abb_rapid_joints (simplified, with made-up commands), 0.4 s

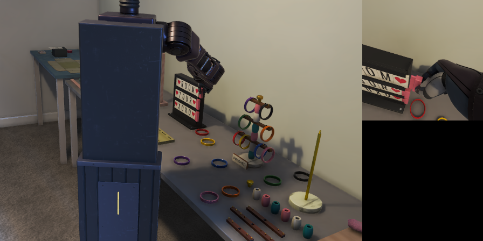R joints 51 33 -52 59 17 -63 106, 662 -317 205, 40 18 -90, 35 -94 -3, 3, tips 13 28 104, 14 50 105, 6 38 53, -9 36 47, -18 35 43. Torso joints 784. Base. Camera -1212 -152 738, 94 -3 -35, -1 -100 6
MoveAbsJ [50.8,33.1,-51.6,59.4,17.2,-63.0,106.4], v10, fine, tool0;
g_MoveTo 3.0;
Set_thumb [13.0,28.3,104.0];
Set_index [14.1,49.6,105.1];
Set_middle [5.8,38.2,52.8];
Set_ring [-8.7,35.8,47.1];
Set_little [-18.2,35.3,42.6];
Set_torso [784.0];
Set_base [0.0,0.0,0.0];

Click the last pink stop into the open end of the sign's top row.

MoveAbsJ [53.4,29.2,-51.8,52.6,16.3,-61.0,105.4], v80, fine, tool0;
g_MoveTo 0.0;
Set_thumb [14.4,36.9,101.2];
Set_index [15.2,40.6,102.2];
Set_middle [5.8,38.2,52.7];
Set_ring [-9.0,36.2,47.1];
Set_little [-17.9,35.3,42.5];
Set_base [0.2,0.0,0.0];
